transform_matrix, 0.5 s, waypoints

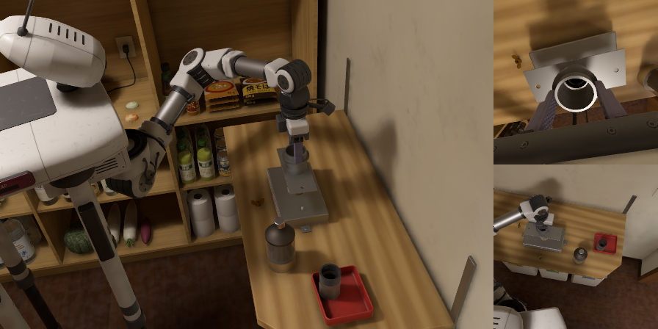R 646 -172 175, 0 0 -100, -31 -95 0, 57. Base. Camera 143 -1059 1007, 29 70 -65, 89 -44 -8
matrix: 0.951 -0.309 0.003 0.646 -0.309 -0.951 0.002 -0.172 0.002 -0.003 -1.000 0.175; gripper: 0.057
base: 0.000 0.000 0.000

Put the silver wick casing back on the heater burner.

matrix: 0.951 -0.309 0.002 0.645 -0.309 -0.951 0.002 -0.173 0.001 -0.002 -1.000 0.165; gripper: 0.047
